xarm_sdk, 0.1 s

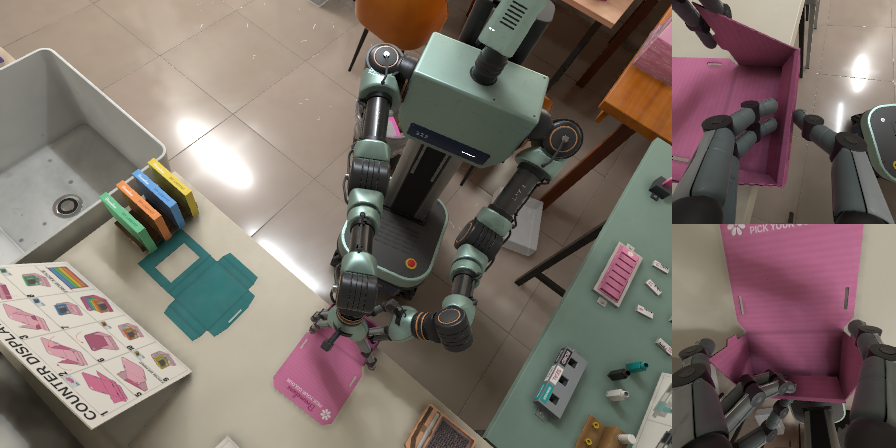R 723 -51 61, 20 10 -97, -22 -97 -14, 126, tips 0 -82 141, 12 74 146, -12 88 138. L 637 -21 29, 4 -71 -70, -98 10 -17, 15, tips 0 17 147, 12 -15 147, -12 -14 147. Base. Camera 950 -99 1039, -46 -8 -89, -39 91 12
right.set_servo_cartesian([723.3, -51.1, 60.8, -171.8, -10.0, -14.0])
right.set_gripper_position(850)
right.move_thumb(0.0, -82.0, 141.1)
right.move_index(11.5, 73.7, 146.0)
right.move_middle(-11.5, 87.6, 138.0)
left.set_servo_cartesian([637.0, -20.9, 28.8, -166.7, -43.6, -105.4])
left.set_gripper_position(99)
left.move_thumb(0.0, 17.3, 146.5)
left.move_index(11.5, -14.6, 146.8)
left.move_middle(-11.5, -14.5, 146.9)
base.move(0.0, 0.0, 0.0)

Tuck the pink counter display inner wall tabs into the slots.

right.set_servo_cartesian([723.3, -50.9, 59.0, -171.9, -10.0, -13.9])
right.move_thumb(0.0, -77.5, 143.3)
right.move_index(11.5, 74.2, 145.9)
right.move_middle(-11.5, 83.0, 140.7)
left.set_servo_cartesian([637.9, -20.1, 24.6, -170.2, -43.2, -102.0])
left.set_gripper_position(73)
left.move_thumb(0.0, 15.1, 145.5)
left.move_index(11.5, -14.9, 146.5)
left.move_middle(-11.5, -10.7, 144.9)
base.move(0.0, 0.1, 0.0)
